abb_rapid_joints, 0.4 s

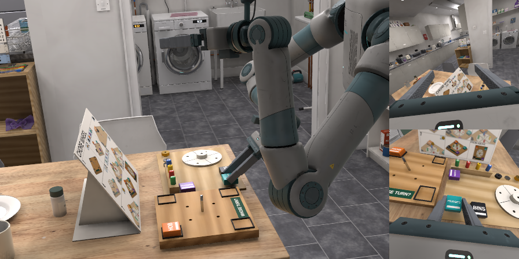R joints 53 33 -112 130 -10 -89 -80, 483 -91 42, 74 14 -66, 19 -98 0, 46. L joints 40 27 12 137 -108 87 0, 572 205 540, 70 -70 -14, -71 -70 -11, 128. Torso joints 755. Base. Camera 484 1402 738, 7 -94 -33, -100 -5 -6
T_ROB_R: MoveAbsJ [53.3,33.3,-111.7,129.6,-9.7,-88.8,-79.7], vmax, fine, tool0;
T_ROB_R: g_MoveTo 46.5;
T_ROB_L: MoveAbsJ [39.5,27.0,11.7,136.7,-108.5,87.1,-0.5], vmax, fine, tool0;
T_ROB_L: g_MoveTo 128.0;
Set_torso [755.3];
Set_base [0.0,0.0,0.0];

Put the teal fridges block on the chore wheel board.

T_ROB_R: MoveAbsJ [59.3,26.4,-105.8,120.6,1.3,-84.6,-82.6], vmax, fine, tool0;
T_ROB_R: g_MoveTo 36.5;
Set_base [0.2,-0.1,0.0];
